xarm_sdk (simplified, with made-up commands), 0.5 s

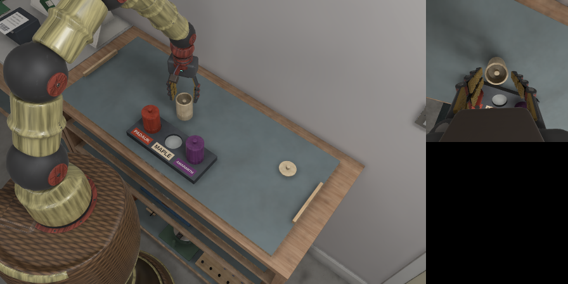R 578 -152 128, 0 0 -100, 1 -100 0, 70. Base. Camera -311 -482 1232, 55 13 -83, 28 -96 3
arm.set_servo_cartesian([578.0, -151.7, 127.6, -179.9, 0.2, 0.5])
arm.set_gripper_position(453)
base.move(0.0, 0.0, 0.0)

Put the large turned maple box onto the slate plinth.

arm.set_servo_cartesian([577.7, -151.5, 110.0, -179.8, -0.1, 0.5])
arm.set_gripper_position(350)
base.move(0.0, 0.1, 0.0)
